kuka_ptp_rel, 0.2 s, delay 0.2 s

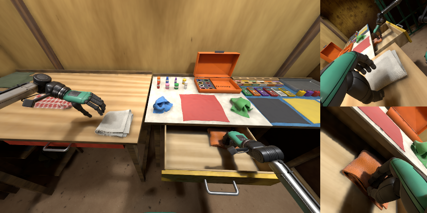R joints -10 35 9 113 29 -47 9, 472 -365 712, 17 -2 -99, 99 -1 17, 6, tips 15 36 123, 21 57 126, 4 57 125, -12 58 122, -28 60 109. L joints 85 61 -81 65 141 -86 -94, 526 314 894, -1 -32 -95, 3 95 -32, 54, tips 15 -12 125, 21 -81 125, 4 -81 125, -13 -82 122, -28 -84 109. Torso joints 206. Base. Head 0 32. Camera 164 1 1261, 75 0 -66, 0 -100 0

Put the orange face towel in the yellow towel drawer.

R: PTP_REL {A1 1.24, A2 0.00, A3 -0.62, A4 -1.01, A5 -0.04, A6 0.17, A7 -0.15}
R: GRIP(0.0)
L: GRIP(54.8)
